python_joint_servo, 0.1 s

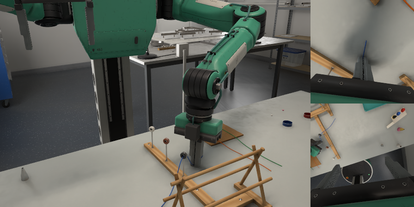R joints 108 38 -93 88 -76 98 -129, 634 -213 339, 0 0 -100, 0 -100 0, 110. L joints 81 21 -102 75 85 -68 6, 679 76 13, 6 -8 -100, 77 64 0, 1. Torso joints 632. Camera 1224 -208 414, -89 29 -36, 32 95 -3
right.servo_j([1.884, 0.666, -1.625, 1.537, -1.330, 1.717, -2.259])
right.gripper.move(0.110)
left.servo_j([1.421, 0.364, -1.782, 1.312, 1.487, -1.180, 0.103])
left.gripper.move(0.001)
torso.move(0.632)

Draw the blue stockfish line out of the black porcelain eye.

left.gripper.move(0.000)
